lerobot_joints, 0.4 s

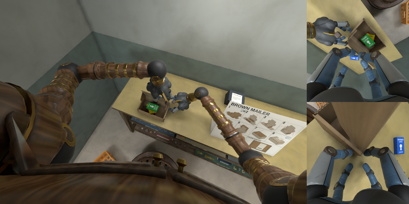R joints 61 32 -96 100 56 -73 48, 579 -30 45, 4 53 -85, 98 -19 -7, 52, tips 0 -36 178, 36 0 179, 0 36 178, -36 0 179. L joints 43 65 -97 132 54 -99 76, 517 67 264, 22 -4 -98, -96 18 -22, 64, tips 0 14 179, 25 1 179, 0 -70 179, -25 1 178. Torso joints 509. Base. Camera 100 14 916, 48 11 -87, 22 -98 0
{"right_j1.pos": 60.8, "right_j2.pos": 31.9, "right_j3.pos": -95.8, "right_j4.pos": 99.6, "right_j5.pos": 55.6, "right_j6.pos": -73.1, "right_j7.pos": 48.5, "right_grip.pos": 27, "right_thumb_x.pos": 0.0, "right_thumb_y.pos": -36.0, "right_thumb_z.pos": 178.3, "right_index_x.pos": 36.1, "right_index_y.pos": 0.1, "right_index_z.pos": 178.5, "right_middle_x.pos": 0.5, "right_middle_y.pos": 36.1, "right_middle_z.pos": 178.4, "right_ring_x.pos": -36.2, "right_ring_y.pos": -0.1, "right_ring_z.pos": 178.8, "left_j1.pos": 43.0, "left_j2.pos": 64.8, "left_j3.pos": -96.9, "left_j4.pos": 132.4, "left_j5.pos": 53.9, "left_j6.pos": -99.0, "left_j7.pos": 75.6, "left_grip.pos": 33, "left_thumb_x.pos": 0.0, "left_thumb_y.pos": 13.9, "left_thumb_z.pos": 178.8, "left_index_x.pos": 24.7, "left_index_y.pos": 0.9, "left_index_z.pos": 178.9, "left_middle_x.pos": 0.2, "left_middle_y.pos": -69.5, "left_middle_z.pos": 179.4, "left_ring_x.pos": -24.5, "left_ring_y.pos": 1.3, "left_ring_z.pos": 178.4, "t1.pos": 508.9, "forward.pos": 0.0, "left.pos": 0.0, "turn_left.pos": 0.0}

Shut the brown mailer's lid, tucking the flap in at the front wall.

{"right_j1.pos": 60.5, "right_j2.pos": 32.0, "right_j3.pos": -95.5, "right_j4.pos": 99.3, "right_j5.pos": 55.8, "right_j6.pos": -73.1, "right_j7.pos": 48.4, "right_grip.pos": 27, "right_thumb_x.pos": 0.0, "right_thumb_y.pos": -36.0, "right_thumb_z.pos": 178.3, "right_index_x.pos": 36.0, "right_index_y.pos": 0.1, "right_index_z.pos": 178.6, "right_middle_x.pos": 0.4, "right_middle_y.pos": 35.9, "right_middle_z.pos": 178.4, "right_ring_x.pos": -36.0, "right_ring_y.pos": -0.5, "right_ring_z.pos": 179.1, "left_j1.pos": 44.9, "left_j2.pos": 63.7, "left_j3.pos": -101.3, "left_j4.pos": 134.8, "left_j5.pos": 47.0, "left_j6.pos": -97.4, "left_j7.pos": 76.7, "left_grip.pos": 30, "left_thumb_x.pos": 0.0, "left_thumb_y.pos": 9.2, "left_thumb_z.pos": 178.8, "left_index_x.pos": 25.7, "left_index_y.pos": -0.6, "left_index_z.pos": 179.5, "left_middle_x.pos": 0.2, "left_middle_y.pos": -69.9, "left_middle_z.pos": 179.5, "left_ring_x.pos": -26.5, "left_ring_y.pos": -1.4, "left_ring_z.pos": 180.7, "t1.pos": 508.5, "forward.pos": 0.1, "left.pos": -0.1, "turn_left.pos": 0.0}
